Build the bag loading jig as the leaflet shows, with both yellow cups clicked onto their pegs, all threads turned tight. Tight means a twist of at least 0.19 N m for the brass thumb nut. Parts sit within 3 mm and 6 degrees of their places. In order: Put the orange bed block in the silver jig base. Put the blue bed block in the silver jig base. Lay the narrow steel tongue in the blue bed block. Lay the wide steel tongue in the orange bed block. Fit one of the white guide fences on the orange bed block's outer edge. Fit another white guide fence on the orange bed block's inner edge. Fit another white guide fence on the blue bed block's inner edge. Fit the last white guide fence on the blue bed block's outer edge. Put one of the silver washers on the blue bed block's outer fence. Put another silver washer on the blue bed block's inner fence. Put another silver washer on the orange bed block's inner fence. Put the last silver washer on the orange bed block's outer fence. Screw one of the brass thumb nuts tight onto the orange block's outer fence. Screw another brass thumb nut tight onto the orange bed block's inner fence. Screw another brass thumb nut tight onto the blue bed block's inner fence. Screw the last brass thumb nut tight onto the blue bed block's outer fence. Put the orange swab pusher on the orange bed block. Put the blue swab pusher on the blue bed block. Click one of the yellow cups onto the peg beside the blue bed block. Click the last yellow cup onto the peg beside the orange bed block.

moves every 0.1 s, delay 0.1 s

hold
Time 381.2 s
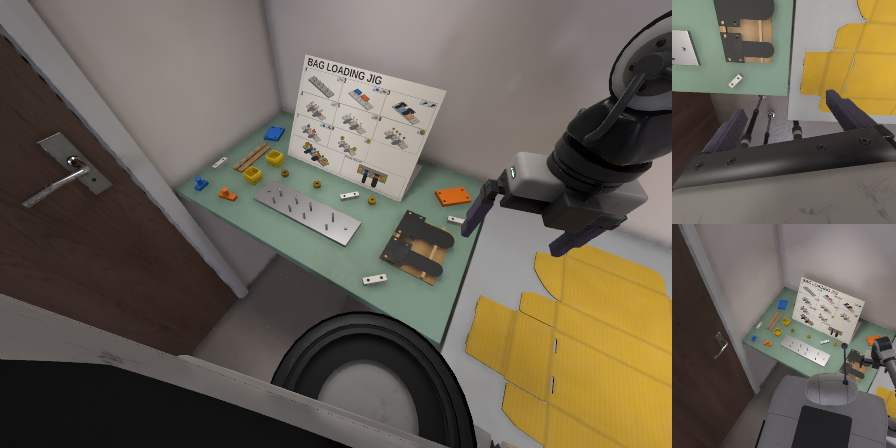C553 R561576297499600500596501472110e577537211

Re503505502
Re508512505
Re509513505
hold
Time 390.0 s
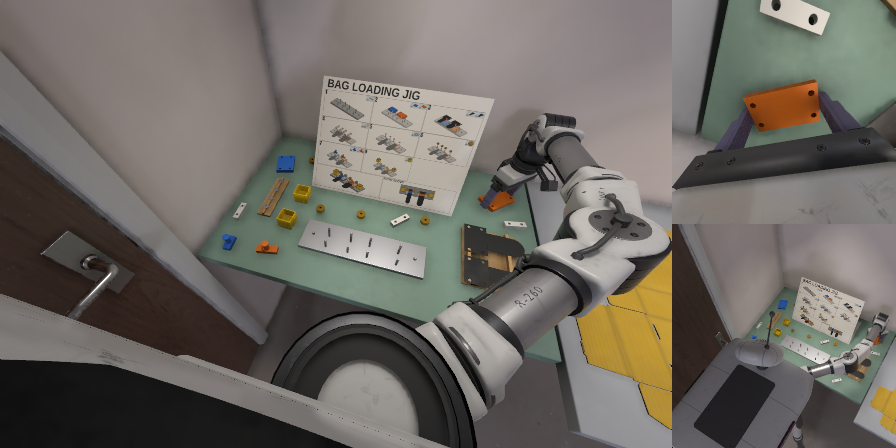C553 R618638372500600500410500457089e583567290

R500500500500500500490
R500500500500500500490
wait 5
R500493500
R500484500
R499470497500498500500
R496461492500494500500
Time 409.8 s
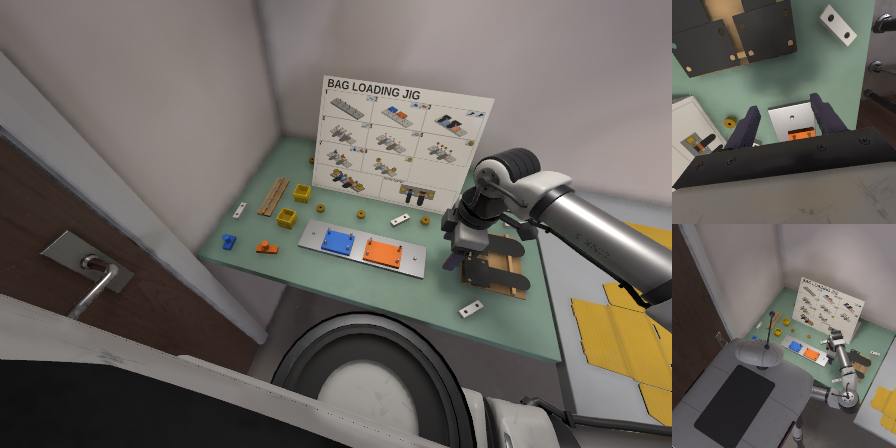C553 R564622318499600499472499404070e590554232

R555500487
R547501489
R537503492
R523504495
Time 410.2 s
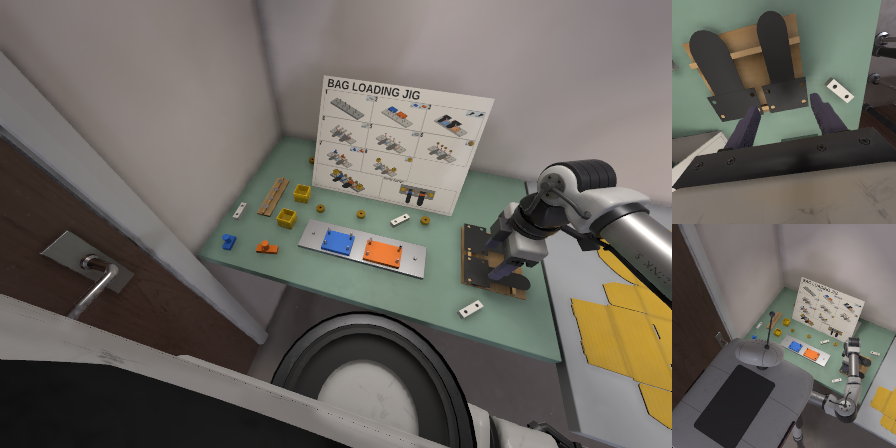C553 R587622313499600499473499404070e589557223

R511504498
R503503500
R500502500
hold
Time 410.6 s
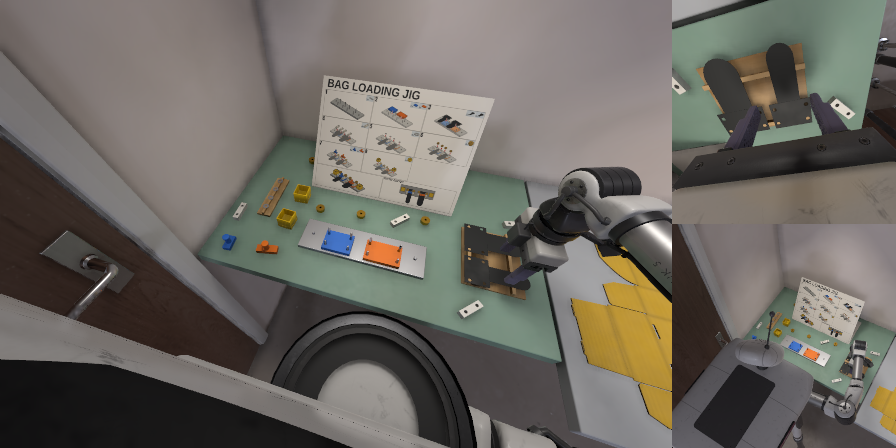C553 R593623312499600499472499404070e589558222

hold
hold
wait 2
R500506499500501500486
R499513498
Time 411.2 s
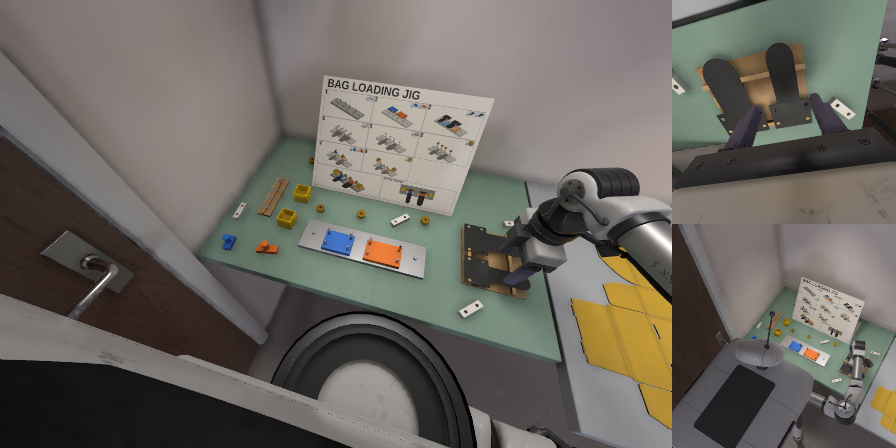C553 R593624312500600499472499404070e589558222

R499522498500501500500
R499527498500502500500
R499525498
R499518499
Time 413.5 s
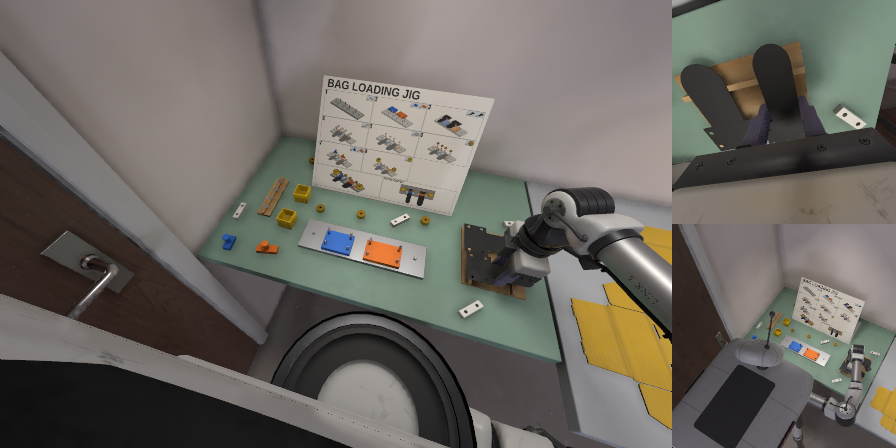C553 R592633311499600499470499405039e589561222

R458477506500519500500
R446488507500524500500
R441495508500528500500
R439500508500529501500
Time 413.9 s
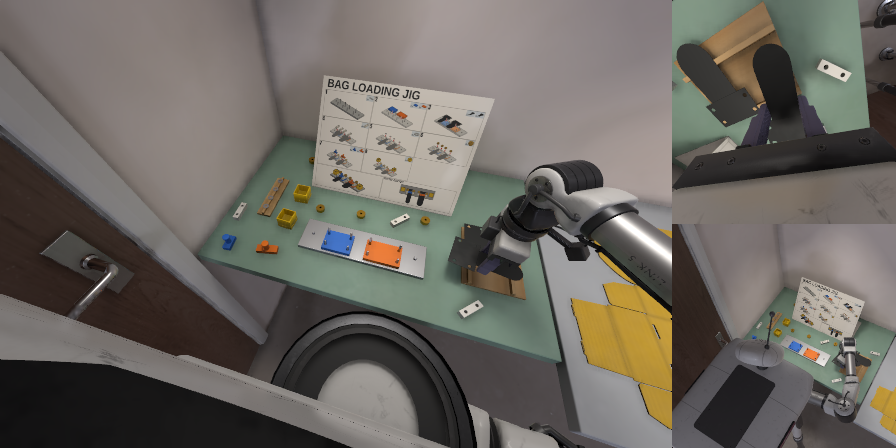C553 R576621313500600499447499415039e588553224

R439500508500529501500
R439500508500529501500
R439500508500529500500e501486540
R439500508500530500500e503499546
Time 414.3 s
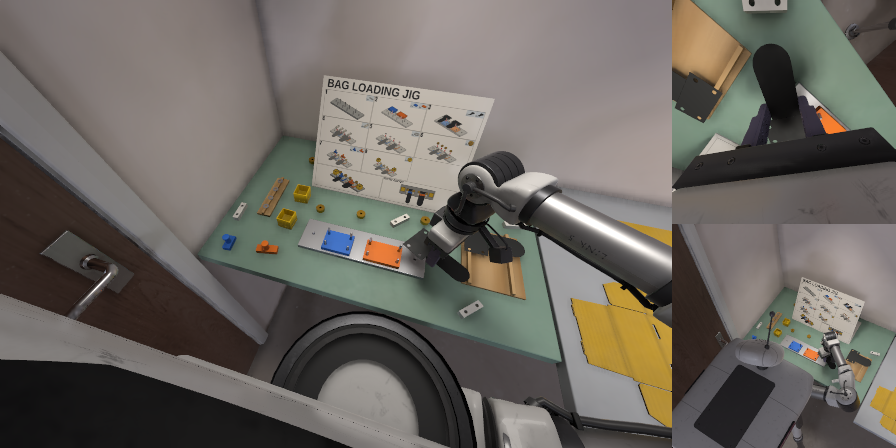C553 R551621316500600499418499443039e589547235

R439500508500530500500e502504552
R439500508501530501500e496498555
R439500508501529501500e493503560
R439500508500529501500e488503564
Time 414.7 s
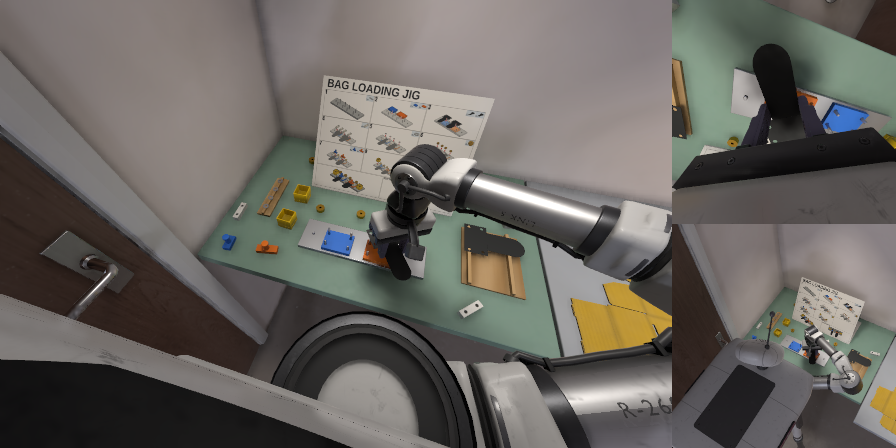C553 R526621319500600499402500481039e588545256

R442501508500528501500e482499563
R451502507500524500500e482504556
R461503505500519500500e485511545
R476505503500512501500
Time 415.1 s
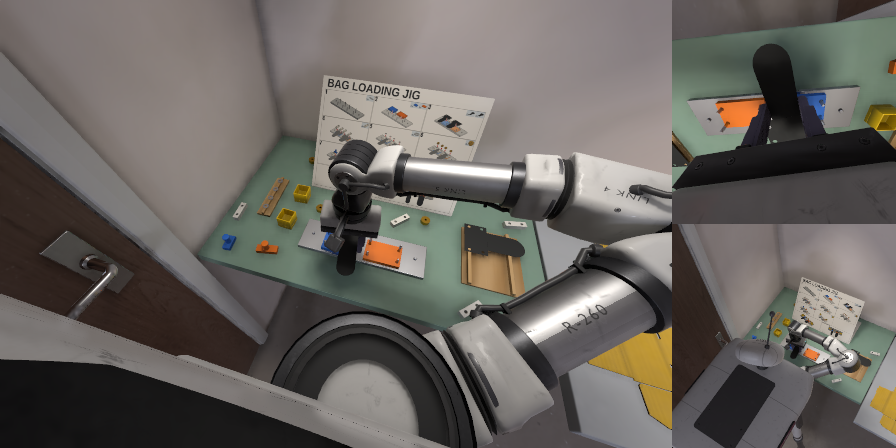C553 R504621322500600499402500519039e582546281

R489505502500506500500
R497504500
R500502500
hold
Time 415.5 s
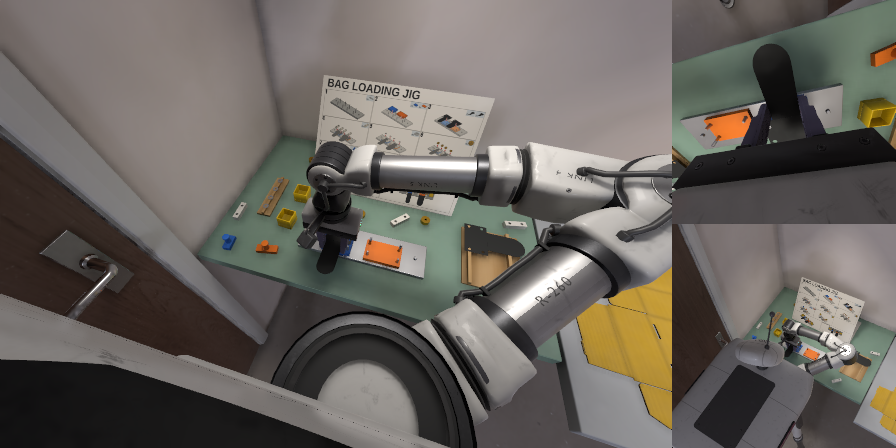C553 R497623323500600499405500530039e579548290

hold
R500500500
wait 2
R500503500502500500500
R500506500504500499500
R500507500504499499500
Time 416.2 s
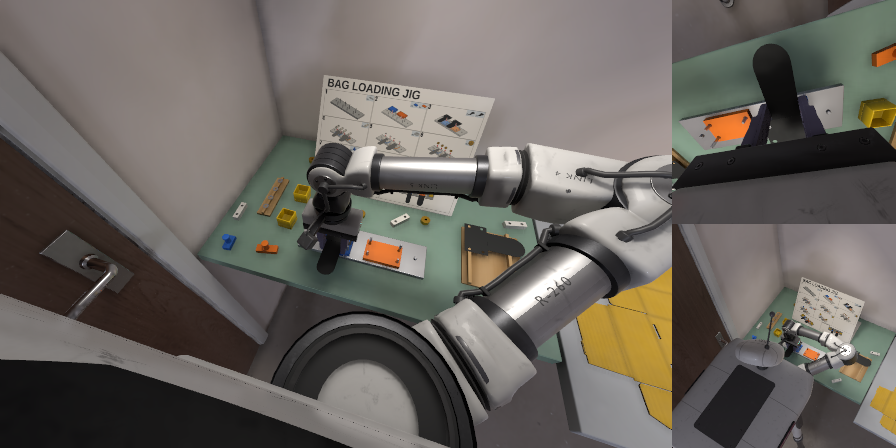C553 R497624323500600500405500530039e579548289

R500507500
R500506500501500500500
R500504500
hold
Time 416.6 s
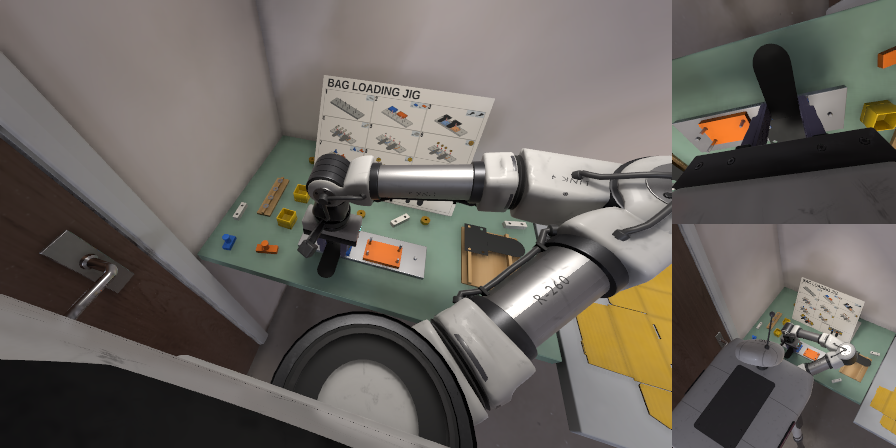C553 R497627323500600503404500529039e579548290

hold
R500500500
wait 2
R500503500
R500507500
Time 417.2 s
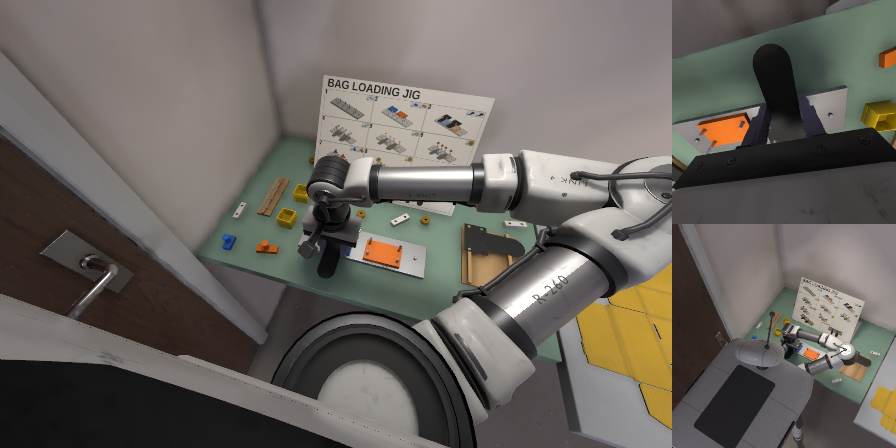C553 R497627323500600504404499529039e579549290

R500511500
R500513500
R500511500
R500507500
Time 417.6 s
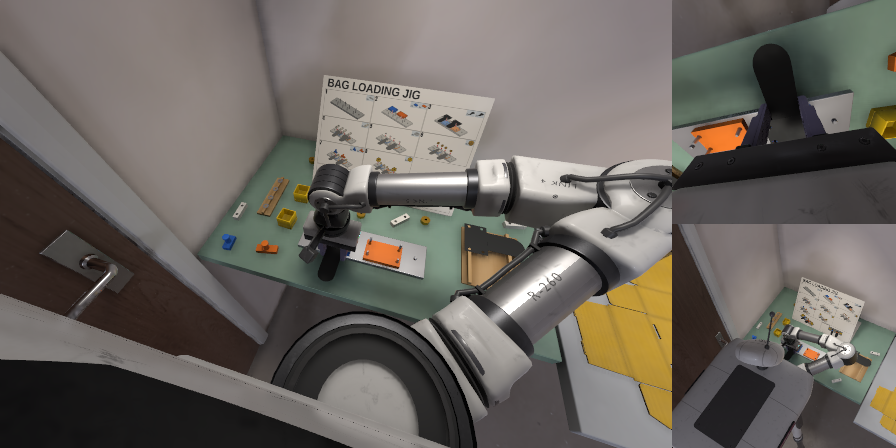C553 R497632323500600503404499529039e579550291

R500503500
hold
hold
R500500500500500500517
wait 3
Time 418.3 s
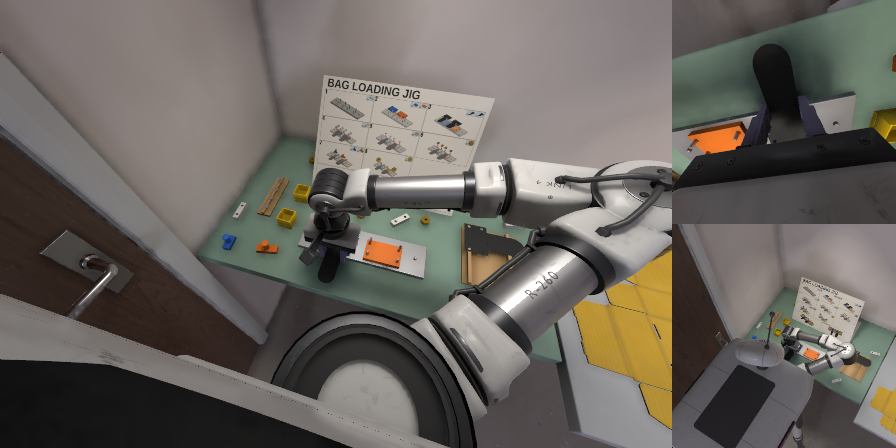C553 R497633323501600504404499529039e579551292

hold
hold
hold
hold
R500493500500500500515
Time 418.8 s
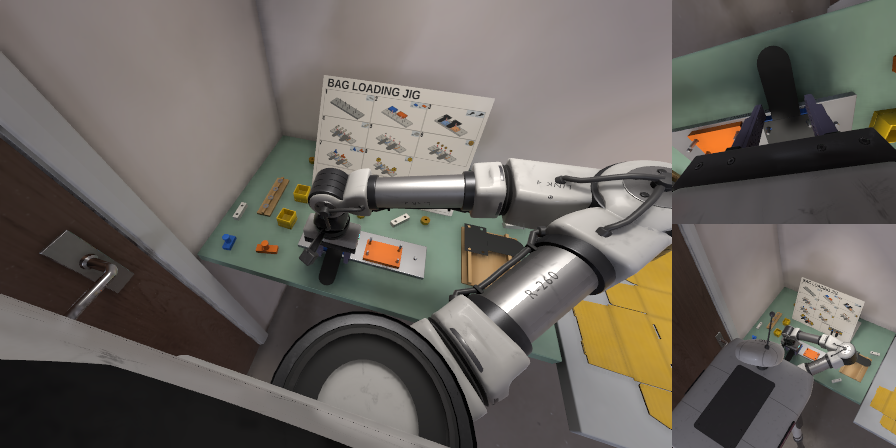C553 R497633323500600504404499529056e579551292

R500486500
R501479500
R503477500500499500500
R511480501500495500500
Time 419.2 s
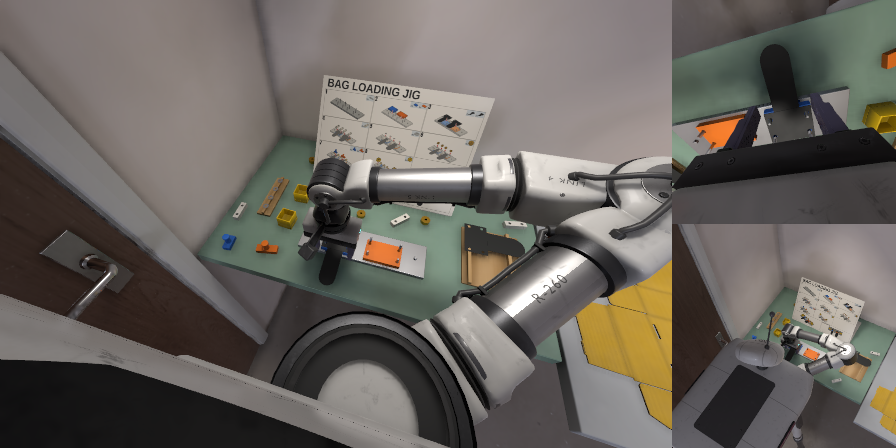C553 R497627323501600504404499529071e579549290

R523486502500490500500
R539493504499483500500
R551497505499478500500
R559499506499474500500
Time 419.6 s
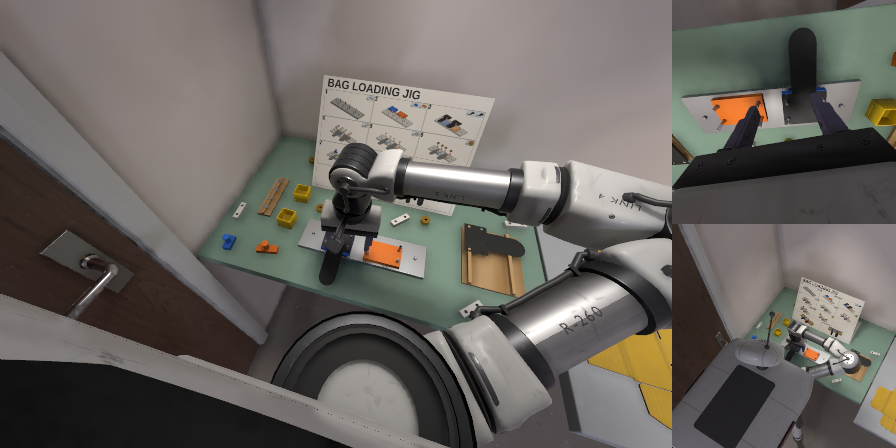C553 R509622324500600503401499512071e584548279

R561499506499473500500
R562500506499472499500
R562500506500472499500
R563500506500472499500
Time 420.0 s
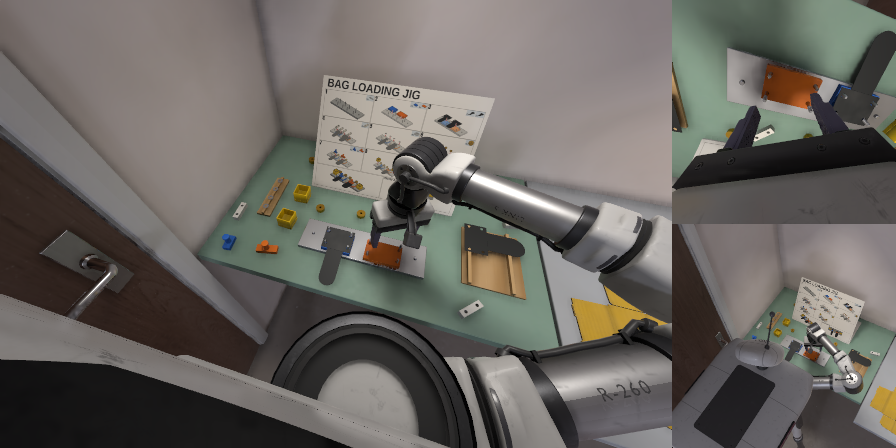C553 R530622326498600502402499479071e591555258

R563500506499472499500e504515471
R562500506499472499500
R562500506499472499500
R562500506500472499500
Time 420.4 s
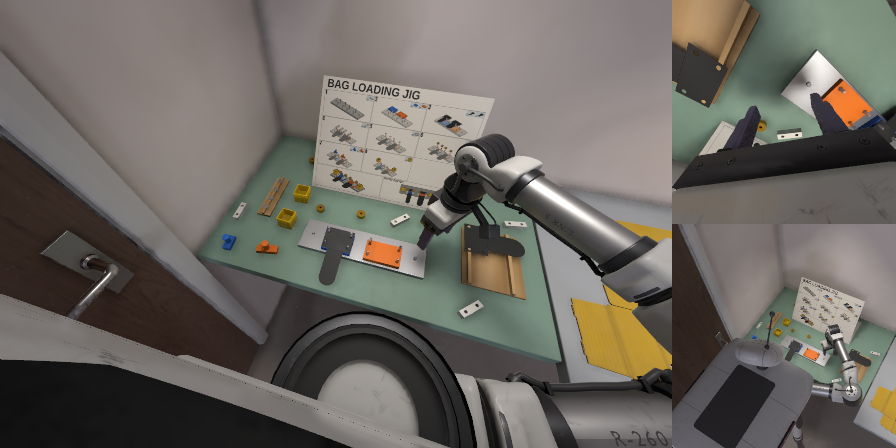C553 R559622329498600501420499440071e593561245

R562500506500472499500
R561500507500472499500
R559500507499474499500
R551501505499477499500
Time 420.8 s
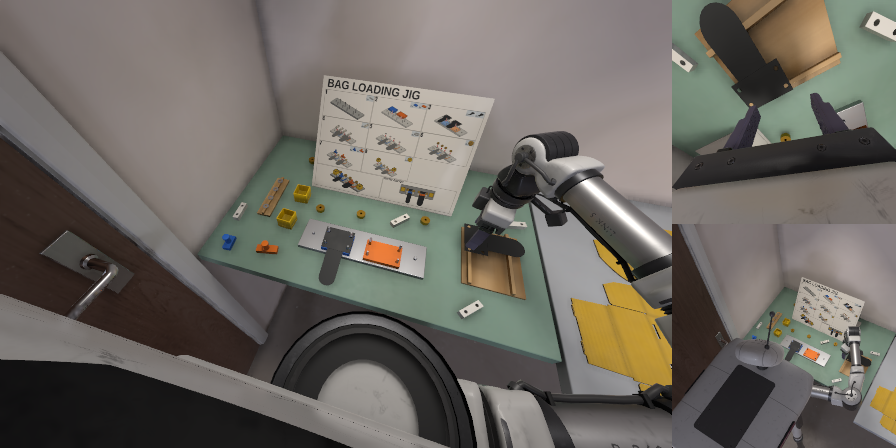C553 R584622331498600500449499414071e593564241

R540502504500482499500
R524503503501488499500
R512504503500494499500
R504504502500498499500
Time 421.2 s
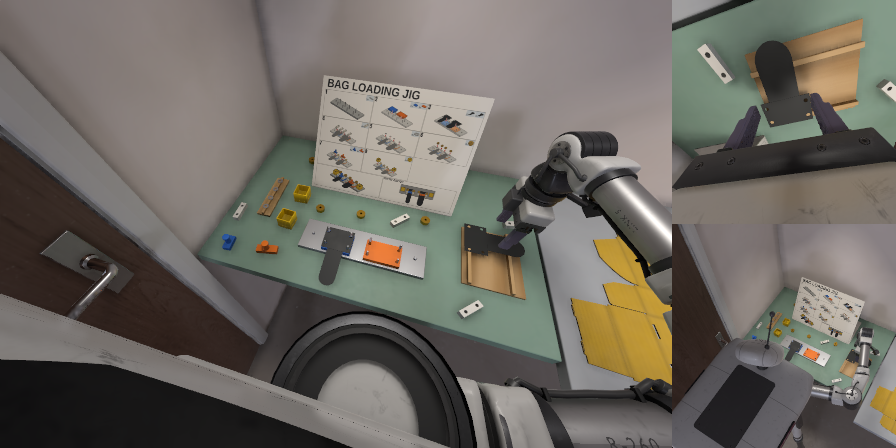C553 R599623333498600499469499405071e593566243

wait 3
R500500500
hold
hold
R500506500
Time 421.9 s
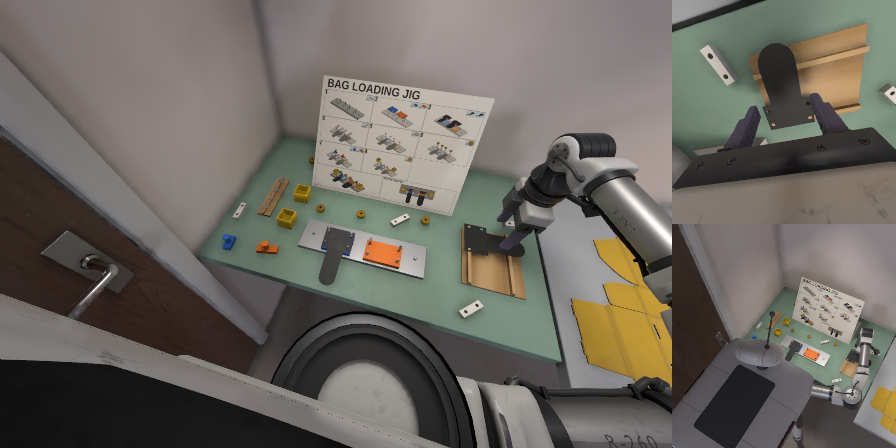C553 R599624333499600499470499405071e593566244

R500513500
R500522500
R500527500
R500525500
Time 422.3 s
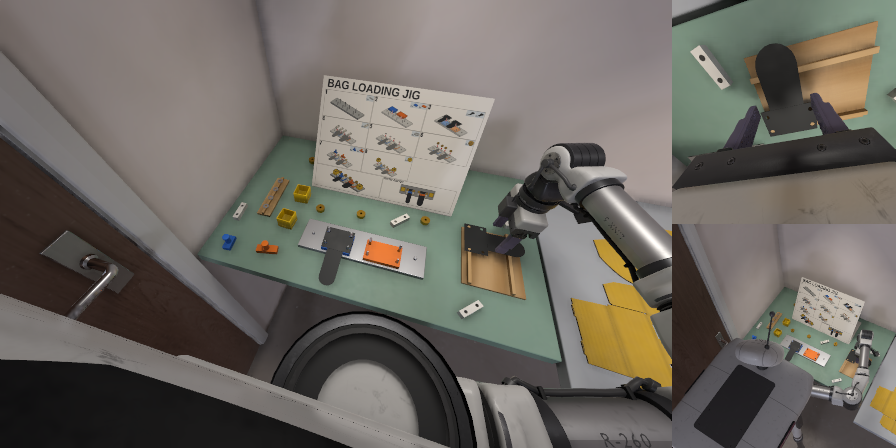C553 R599630333499600499470499405071e593568244

R500518500
R500509499
hold
hold
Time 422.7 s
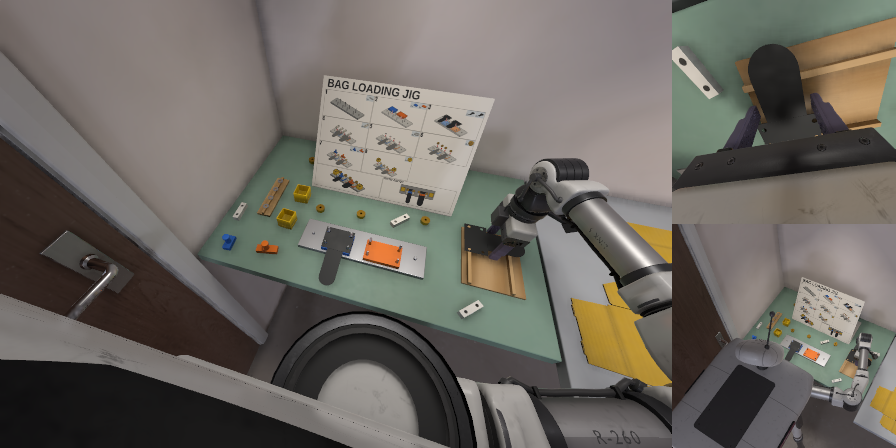C553 R599637333499600499470499405071e594572243

hold
R500499501500500500460
R500499501500500500460
R500500500500500500460
R500500500500500500460
R500500500500500500460
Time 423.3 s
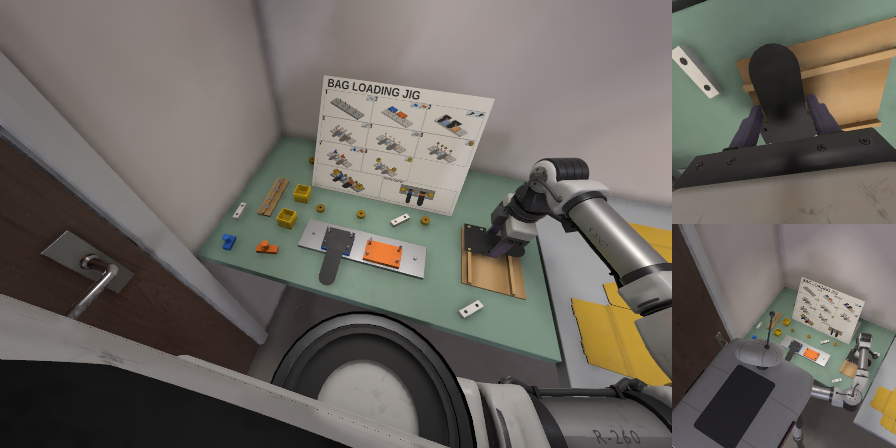C553 R599636333499600499470499405055e594572244

R500500500500500500490
R500500500500500500490
R500500500500500500490
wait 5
R500494500
R500487500
R500476500
